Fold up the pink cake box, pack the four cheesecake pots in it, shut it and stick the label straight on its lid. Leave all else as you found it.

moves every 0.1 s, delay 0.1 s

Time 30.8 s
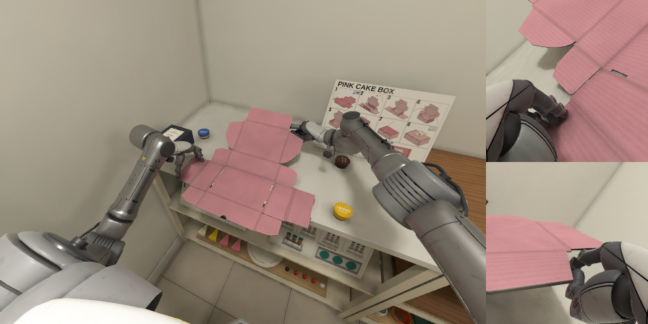C543 R555627419461581544446441560000t527586602i531619631m506543571r489540563e585575300 L444640390502600502441503420104t509511633i525387635m508387634r489387631e403631296 E525543

R485469475501490502500e542502483
R483467468501489501500e543493483 L499511499m499501501
R482472460499488499500e541487482 Lm499501502
R481480456497488498500e535484482 Lt500498501m498501502
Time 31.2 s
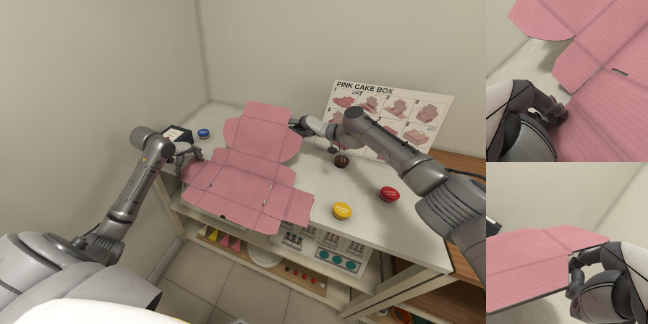C543 R549616411455579541440439552000t527586602i531619631m506543571r489540563e600574295 L443640390501600503441503420104t509511633i525387635m507387634r489387631e402631297 E525543

R481489456496489496500e528483485
R481494459496491495500e522481488 Lm498501502
R480498461496492494500e517476491 Lt500498501
R480500464495494493500
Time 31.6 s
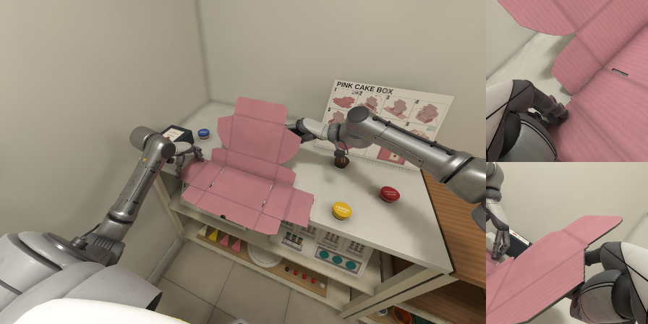C543 R541611390455584529429446545000t527586602i531619631m506543571r489540563e615563287 L443640391501600504440504420104t509511633i525387635m507387635r489387631e402631297 E525543

R479502465495496492500
R478503466495497492500 L499511499m497501502
R477504466495498492500e494454506
R476506467495499492500e486447508
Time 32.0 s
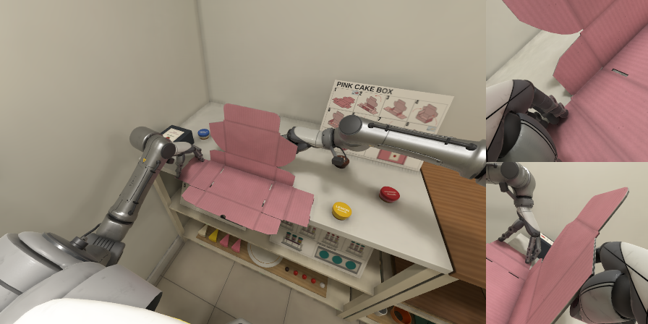C543 R534612377462590522422456545000t527586602i531619631m506543571r489540563e618551287 L443640391501600504440504420104t509511633i525387635m507387635r489387631e402631297 E525543

R476508467495499492500e477445511 Lt500497501
R477511467495499492500
R480515469496500493500
R481518470497500494500 Lt500496501
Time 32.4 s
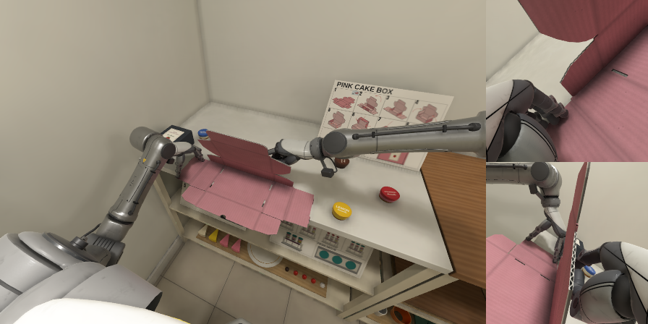C543 R524617361473595515417469547000t527586602i530619631m506543571r489540563e605523292 L443640391502600504440504420104t509511633i525387635m507387636r489387631e403631297 E525543

R485519475497500495500 L499511499497499501500
R489517480498499496500
R493511488
R496505495i502500500 Lm497501501
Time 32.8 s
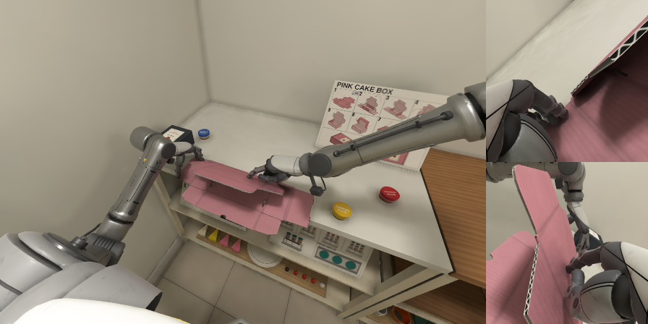C543 R519624351478597512416475548000t527586602i530619631m506543571r489540563e594516296 L444640391501600504440504420104t509511633i525387635m507387636r489387631e403631297 E525543

R499502499
R501499502i503499500 Lt501495501
R506494509
R512490517i503499500 Lm496501501
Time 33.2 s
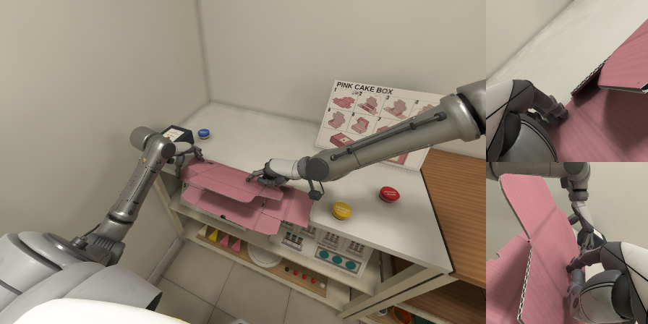C543 R519624350478597512416475548000t527586602i530620631m506543571r489540563e594516296 L443640391501600504440504420104t509511632i525387635m507387635r489387631e403631297 E525543

R518488526500500500500 Lt501494502m496501501
R524488532501500501500i501498501
R527494534e534544491 Lt501493502
R530503533i499498501e525546494
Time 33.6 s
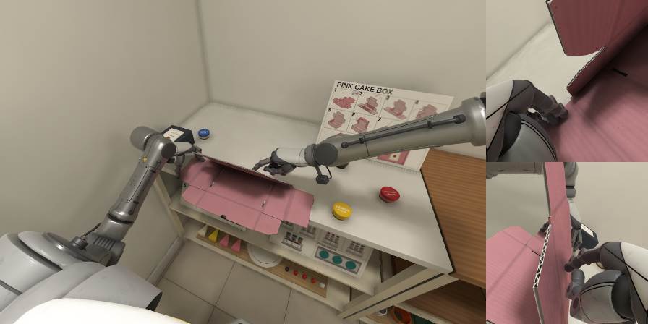C543 R528619362478597513416474547000t527586602i533619631m506543571r489540563e608529292 L444640391501600503440503420104t509511633i525387635m507387635r489387631e403631297 E525543

R528512529500500500500e517547496 Lt501492502
R528518525499500499500
R528523518 Lt501491502
R528525511i499500500
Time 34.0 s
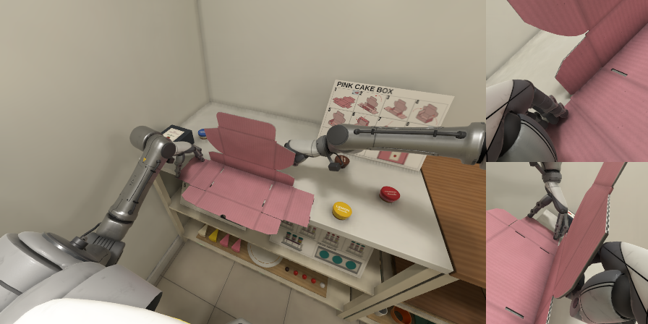C543 R540624374478597511415475547000t527586602i532618631m506543571r489540563e614547290 L443640391501600503440503420104t509511633i525387635m507387635r489387631e403631297 E525543

R528526504 Lm496502502
R527525498501501500500i499501500 Lt501492502
R527527491501503500500e514518486 Lt501493501
R527529486501504500500e515515485 Lt501494501
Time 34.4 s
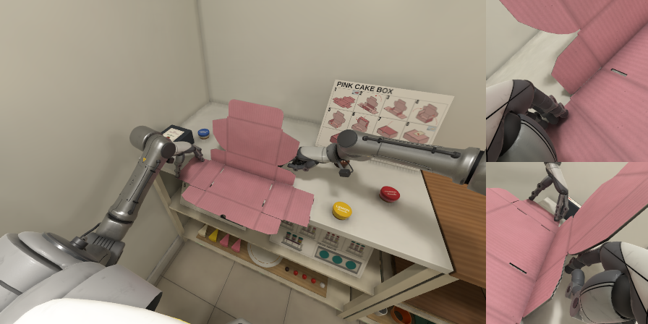C543 R552635374478597512416475548000t527586602i531618631m506543571r489540563e619558285 L443640390501600503440503420104t509511632i525387635m506387635r489387631e402631297 E525543

R521525486500503501500e512513487 Lt501495501
R515518488500503501500e510511489
R507509494i501501499e506506493 Lm497503502
hold
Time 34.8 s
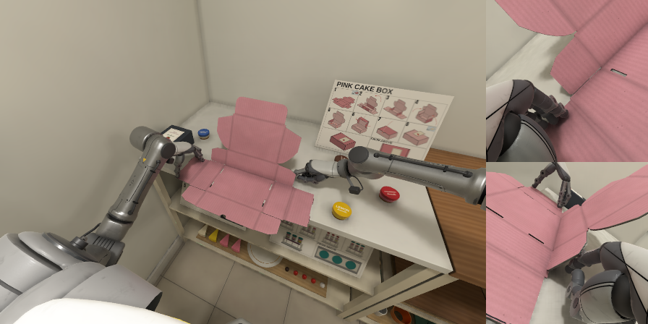C543 R561645369478597514419474552000t527586602i531619631m506543571r489540563e623563281 L443640391501600504440504420104t509511632i525387635m506387635r489387631e402631297 E525543

Ri501500500
hold
Ri500499500
R499500500
